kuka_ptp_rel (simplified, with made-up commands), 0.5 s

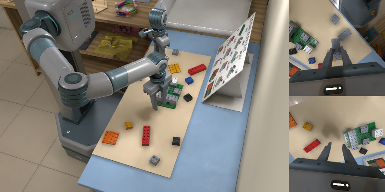R joints 95 35 -103 99 -88 79 -95, 620 -177 84, 0 0 -100, 36 93 0, 46. L joints 90 31 -96 120 87 -85 -34, 499 100 84, 0 0 -100, -84 54 0, 30. Torso joints 646. Camera 1011 -942 1142, -34 56 -76, 90 43 -8

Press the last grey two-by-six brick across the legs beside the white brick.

R: PTP_REL {A1 0.79, A2 5.79, A3 -2.44, A4 0.52, A5 -0.08, A6 -1.16, A7 13.81}
L: PTP_REL {A1 0.96, A2 -8.62, A3 0.13, A4 -12.57, A5 2.40, A6 -0.23, A7 -24.87}
L: GRIP(0.0)
